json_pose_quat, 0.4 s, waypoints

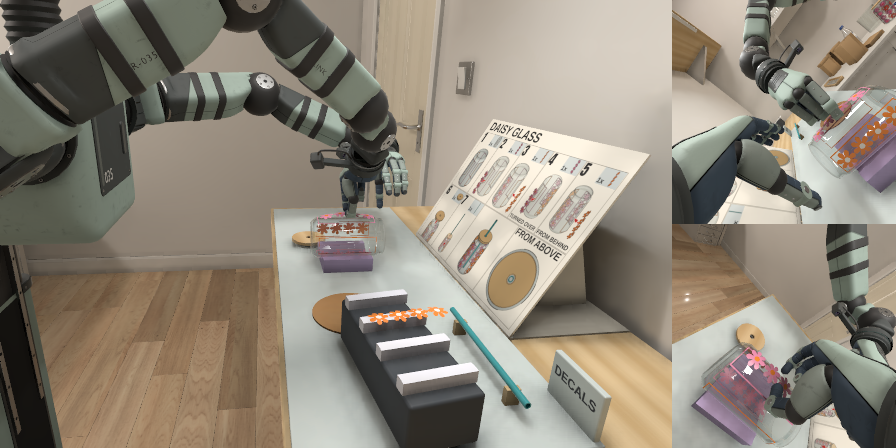R 496 93 101, -3 5 -100, 4 100 4, 9, tips 14 24 90, 15 54 92, 5 38 54, -8 36 48. L 575 125 125, -4 -51 -86, 3 86 -51, 81, tips 13 10 103, 18 -90 104, 4 -89 105, -10 -90 102. Base. Camera 342 -687 356, 16 93 -32, 99 -16 3
{"right": {"position": [0.496, 0.093, 0.101], "rotation": [0.015, -0.021, -0.999, -0.022], "gripper": 0.009, "thumb": [0.014, 0.024, 0.090], "index": [0.015, 0.054, 0.092], "middle": [0.005, 0.038, 0.054], "ring": [-0.008, 0.036, 0.048]}, "left": {"position": [0.575, 0.125, 0.125], "rotation": [0.014, -0.018, -0.965, 0.262], "gripper": 0.081, "thumb": [0.013, 0.010, 0.103], "index": [0.018, -0.090, 0.104], "middle": [0.004, -0.089, 0.105], "ring": [-0.010, -0.090, 0.102]}, "base": [0.000, 0.000, 0.000]}

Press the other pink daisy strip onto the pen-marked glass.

{"right": {"position": [0.497, 0.091, 0.101], "gripper": 0.000, "thumb": [0.014, 0.025, 0.089], "index": [0.016, 0.050, 0.090], "ring": [-0.008, 0.035, 0.049]}, "left": {"position": [0.575, 0.124, 0.125], "thumb": [0.013, 0.010, 0.104]}}
